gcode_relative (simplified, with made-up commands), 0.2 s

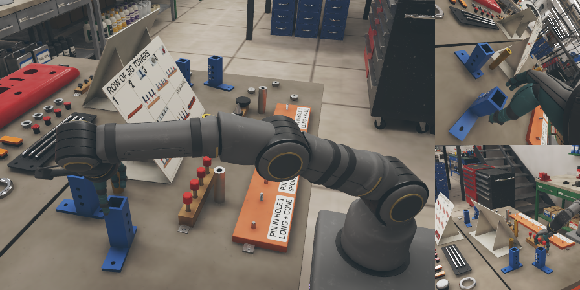R 584 126 1021, 0 0 -100, 18 -98 0, 66, tips 13 0 105, 18 79 106, 3 78 105. Base. Camera 220 637 1521, 23 -81 -54, -96 -27 0

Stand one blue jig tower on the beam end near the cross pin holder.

G91 G1 X0.3 Y0.0 Z-0.6 A0.0 B0.0 C0.0 S66.3
